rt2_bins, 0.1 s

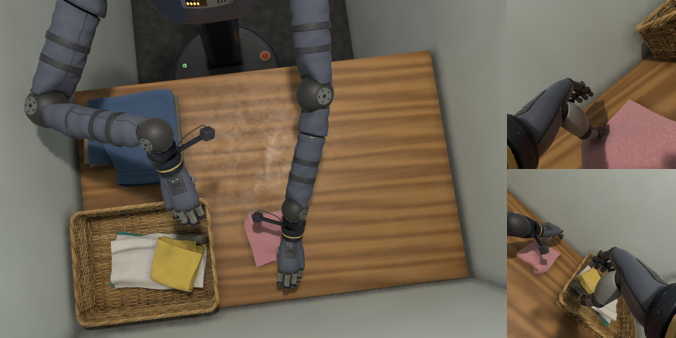R 590 -91 262, 20 4 -98, 96 18 21, 65, tips 15 7 124, 21 87 125, 4 87 125, -13 88 121, -28 90 109. L 821 109 39, 46 -9 -88, -87 17 -47, 70, tips 16 -4 124, 21 -89 125, 4 -89 125, -13 -89 122, -28 -91 109. Base. Camera 617 47 1169, -9 1 -100, 13 99 0

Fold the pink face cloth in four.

0 128 128 128 128 128 128 81 128 128 128 128 128 128 128 128 128 128 128 128 128 128 128 128 128 131 128 128 128 91 128 128 128 128 126 128 128 126 128 128 130 128 128 130 128 128 128 128
